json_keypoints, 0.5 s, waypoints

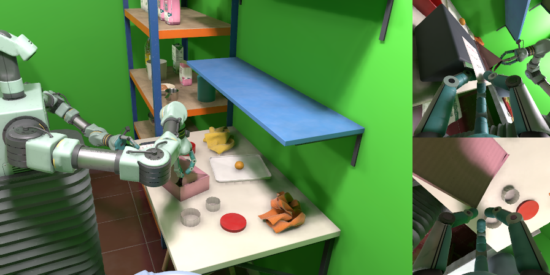R 533 -169 140, 12 -3 -99, 32 -95 6, 15, tips 0 -15 146, 14 8 146, -13 8 146. L 447 196 71, 60 -80 -3, 2 -2 100, 10, tips 0 13 146, 11 -6 147, -11 -6 147. Base. Camera 133 -1230 846, 38 81 -44, 91 -42 1
{"right": {"points": [518.1, -165.4, 259.3, 527.0, -152.0, 139.1, 538.2, -185.2, 141.3], "thumb": [0.0, -15.4, 146.1], "index": [13.9, 7.8, 146.3], "middle": [-13.3, 7.7, 146.4]}, "left": {"points": [375.2, 291.5, 74.9, 447.4, 195.2, 85.8, 446.7, 195.9, 56.0], "thumb": [0.0, 13.2, 146.5], "index": [11.2, -6.4, 147.0], "middle": [-11.1, -6.3, 147.1]}, "base": [0.0, 0.0, 0.000]}

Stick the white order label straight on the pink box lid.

{"right": {"points": [518.2, -165.4, 259.2, 527.1, -151.9, 139.0, 538.3, -185.2, 141.3], "index": [13.8, 7.6, 146.3], "middle": [-13.6, 8.1, 147.0]}, "left": {"points": [375.7, 291.5, 76.7, 447.9, 195.3, 82.6, 447.4, 195.8, 62.7], "thumb": [0.0, 6.8, 145.1], "index": [3.4, -1.5, 143.8], "middle": [-2.7, -1.5, 144.1]}, "base": [-0.1, 0.0, 0.000]}
